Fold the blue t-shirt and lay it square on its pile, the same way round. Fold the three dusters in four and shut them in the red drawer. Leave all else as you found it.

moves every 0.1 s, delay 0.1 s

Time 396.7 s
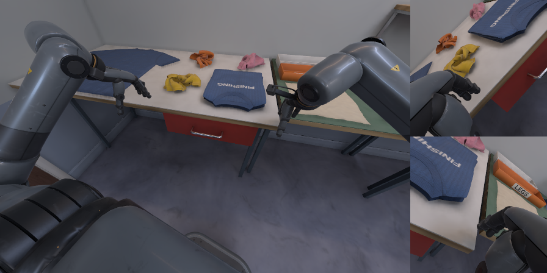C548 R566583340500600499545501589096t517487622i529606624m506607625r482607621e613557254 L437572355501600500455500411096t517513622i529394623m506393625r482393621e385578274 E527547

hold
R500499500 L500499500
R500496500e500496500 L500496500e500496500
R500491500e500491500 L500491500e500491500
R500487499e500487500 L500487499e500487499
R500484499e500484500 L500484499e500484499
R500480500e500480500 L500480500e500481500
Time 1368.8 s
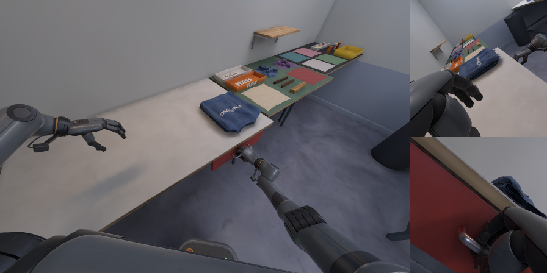C549 R550686373464578552456437565000t515544617i524553620m506553621r487553619e568614266 L407609337525596508426524438070t517496624i527410625m506410625r484410621e375574232 E509549

R493490510t506528487i499494498 L498501500
R496494505t506529486i499493497
R499498500t505526488
R499499499t504517493i500498499m500502500r500504501
R499499500t502494502i501508503m500508502r499511502 L499500501
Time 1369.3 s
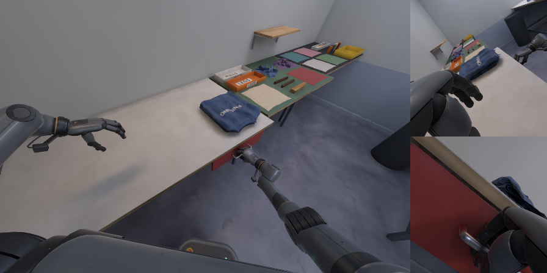C549 R551687372464577552456437564000t515547619i524553621m506555622r487553619e569614265 L407609337525596508426524438070t517496624i527410625m506410625r484410621e375574232 E509549

Rt501478504i501514503m500512502r499513501
R499499501t501475504i501513503r499510501 L501500500
R500500500t501482503m500512503r499506500 L501500501
Rt501494501i500502500m500512503
R500499501m500511503
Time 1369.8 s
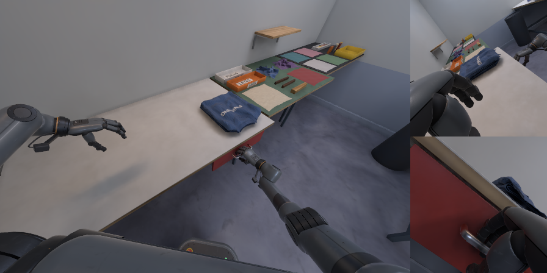C549 R552687371464578552456437564024t516525623i525568625m506562623r486567621e569615265 L408609337525596508426524438070t517496624i527410625m506410625r484410621e376574232 E509549

R500498501t500501500m500511503 L500500500
R500496499m500511502
R501493498m500510502
R503489495m500509502 L499500499
R506486493
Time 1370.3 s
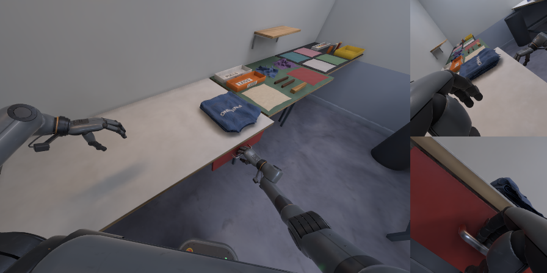C549 R553685370464578552456437564029t517524623i525568624m506571625r485568621e573616260 L408609337525596508426524438070t517496624i527410625m506410625r484410621e376574232 E509549

R508484489m500502500
R508482485t500496500i500504500m500499499r500504500
R509479480500500499500t500491500i501510500m500503498r499510500
R510476475499500499500t500486500i501514500m500509499r499513500
R511473468499500499500t500483500i502516500m500514500r499515500
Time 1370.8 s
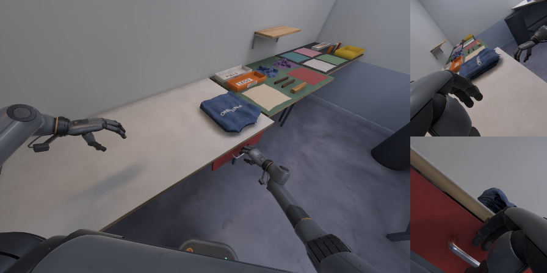C549 R557677363465578551455438564037t517521624i526573624m506576625r485573621e581619247 L408609337525596508426525438070t517496624i527410625m506410625r484410621e376574232 E509549

R512472464499499499500i501512500r499512500
R511473462499499499500m500506500
R509474462
R508476461499500499500
R507476460498500499500
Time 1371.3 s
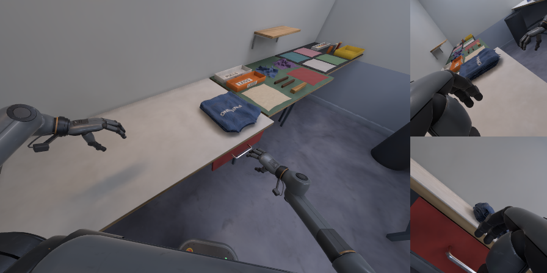C549 R563663344466580549454440566069t517504624i527590624m506590625r484589621e596614224 L408609337525596508426525438070t517496624i527410625m506410625r484410621e376574232 E509549

R506477458
R505479459499499500500
R503487474
hold
hold
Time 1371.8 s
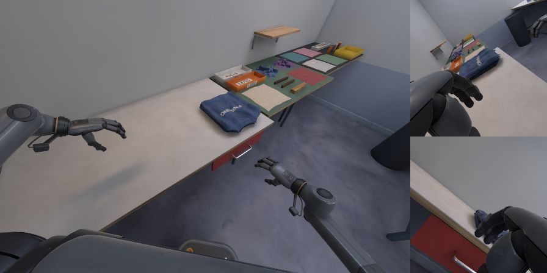C549 R566652325468582547453443567070t517504624i527590624m506590625r484590621e604603204 L408609337525596508426525438070t517496624i527410625m506410625r484410621e376574232 E509549

hold
hold
hold
hold
hold
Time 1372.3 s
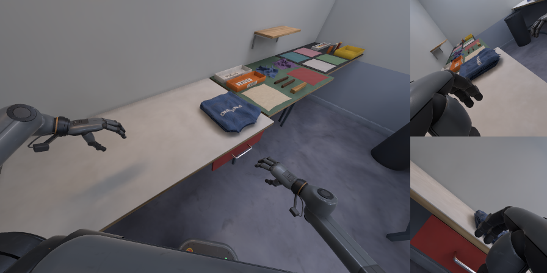C549 R566652324467582547453443567070t517504624i527590624m506590625r484590621e604603204 L408609337525596508426525438070t517496624i527410625m506410625r484410621e376574232 E509549

hold
hold
hold
hold
hold
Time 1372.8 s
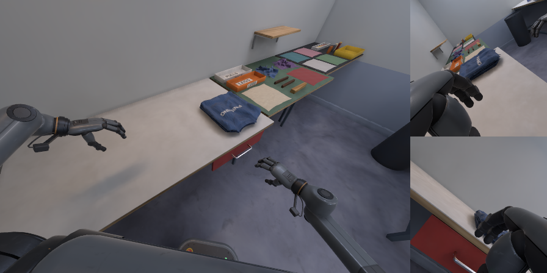C549 R566652324467582547453443567070t517504624i527590624m506590625r484590621e604603204 L408609337525596508426525438070t517496624i527410625m506410625r484410621e376574232 E509549

hold
hold
hold
hold
hold
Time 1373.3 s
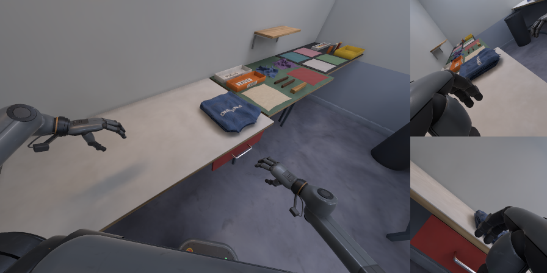C549 R566652324467582547453443567070t517504624i527590624m506590625r484590621e604603204 L408609337525596508426524438070t517496624i527410625m506410625r484410621e376574232 E509549

done
